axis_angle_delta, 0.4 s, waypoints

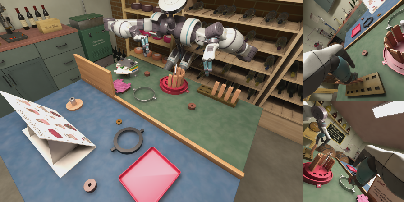R 654 108 194, 38 60 -71, 39 59 71, 24, tips 21 27 153, 22 89 154, 8 54 93. L 581 562 169, 1 28 -96, -97 -25 -8, 9, tips 21 -37 153, 23 -78 155, 8 -54 93. Base. Camera 1450 779 660, -58 -45 -67, -62 78 1

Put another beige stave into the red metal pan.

right position: 0.0 0.0 0.0; gripper: 2.3; thumb: 0.0 0.0 0.0; index: 0.0 0.0 0.0; middle: 0.0 0.0 0.0
left position: -0.1 7.6 -1.5; rotation: 0.04 0.08 -1.00 8.1; gripper: 0.8; thumb: 0.0 0.0 0.0; index: 0.0 0.0 0.0; middle: 0.0 0.0 0.0
base: 0.0 0.0 0.0
